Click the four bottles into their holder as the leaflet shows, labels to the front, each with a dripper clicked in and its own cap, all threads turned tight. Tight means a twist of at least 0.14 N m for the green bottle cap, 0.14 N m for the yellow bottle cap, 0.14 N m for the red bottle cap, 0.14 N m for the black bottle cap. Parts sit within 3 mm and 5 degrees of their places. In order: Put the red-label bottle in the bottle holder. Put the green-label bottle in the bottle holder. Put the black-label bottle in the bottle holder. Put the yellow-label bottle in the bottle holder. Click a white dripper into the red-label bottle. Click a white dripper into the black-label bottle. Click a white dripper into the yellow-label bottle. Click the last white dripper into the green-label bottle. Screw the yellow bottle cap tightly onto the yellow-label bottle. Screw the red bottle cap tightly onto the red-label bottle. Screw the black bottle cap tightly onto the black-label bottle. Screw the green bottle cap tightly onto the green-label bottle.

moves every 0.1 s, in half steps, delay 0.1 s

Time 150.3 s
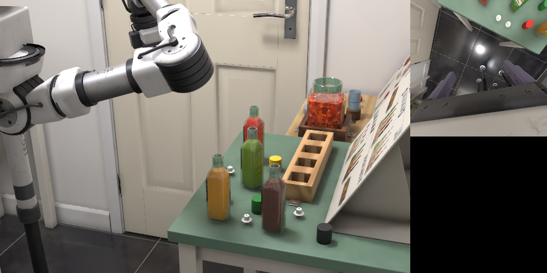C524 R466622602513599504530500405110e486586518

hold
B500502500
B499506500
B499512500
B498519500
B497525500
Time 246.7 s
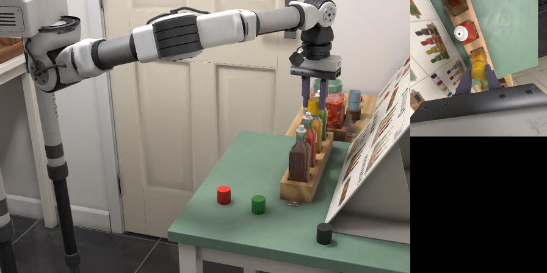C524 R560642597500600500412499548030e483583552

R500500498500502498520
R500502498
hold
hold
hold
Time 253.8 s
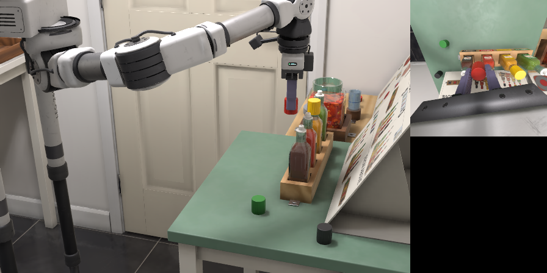C524 R544630574499600501511499599030e468589531

R539514520498466498500
R526526514498468500500
R513526508500478500500
R506518503500488500500
R502508500500494498500
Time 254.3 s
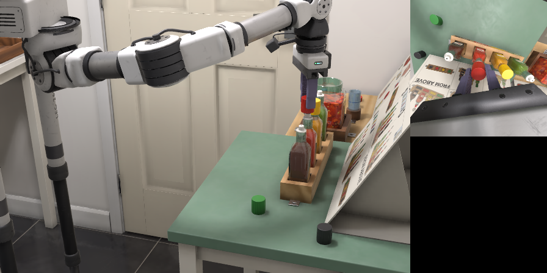C524 R553634579499600501482499598030e475591538

hold
hold
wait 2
R500504500
R500510500500500502500
R498520500
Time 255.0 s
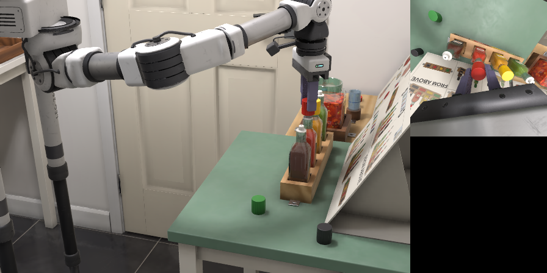C524 R554635579500600501480499598030e475592537

R500528500
R500528500
R500518498
R500510498
R500506500
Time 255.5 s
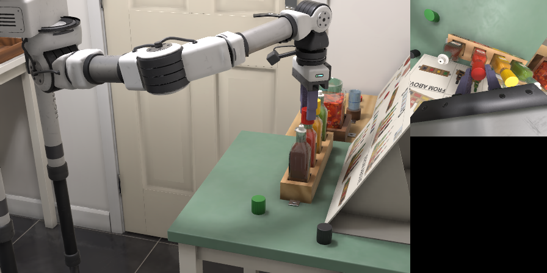C524 R554640579499600501480499598030e476595537

hold
hold
R500506500500546500500
R500506500500590500500
R500506500500612500500
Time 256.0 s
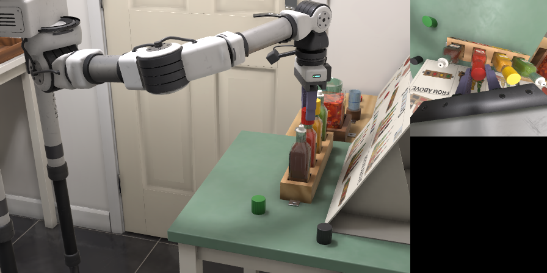C524 R554640579499600501500499600030e476595537

R500506500500614500500
R500506500500616502500
R500506500500616502500
R500506500500616500500
R500506500500616500500
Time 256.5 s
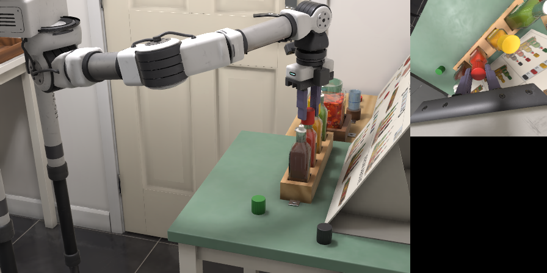C524 R554640579499600501584500554030e475592537

R500506500500616502500
R500506500500614502500
R500506500500614502500
R500506500500616502500
R500506500500616502500
